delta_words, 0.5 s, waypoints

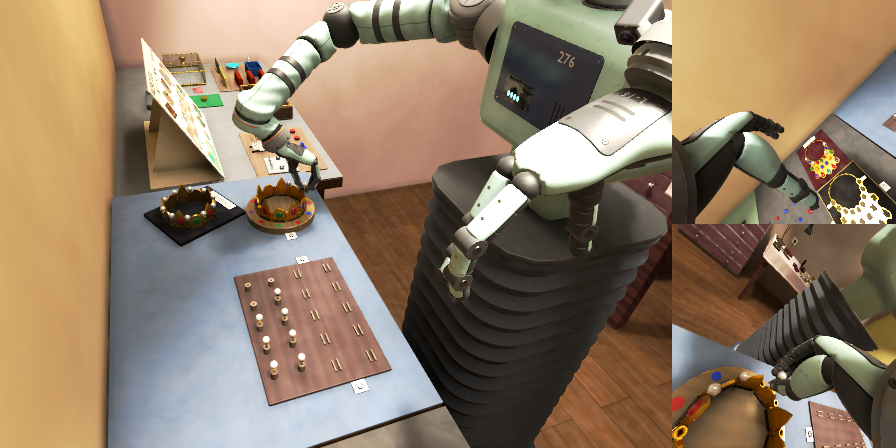R -40 572 885, 5 100 -5, 99 -6 -10, 2, tips 13 33 104, 20 48 105, 5 47 105. L 128 188 219, 0 100 0, 94 0 35, 81, tips 13 10 103, 18 -89 104, 3 -90 105. Base. Camera 651, 3 61 79, 100 -6 0

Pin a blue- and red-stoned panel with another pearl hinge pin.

R down 3 away 1 tipaway 0 close 2t500501500i500499499m500500501 L near 1 tipaway 0 B500500500
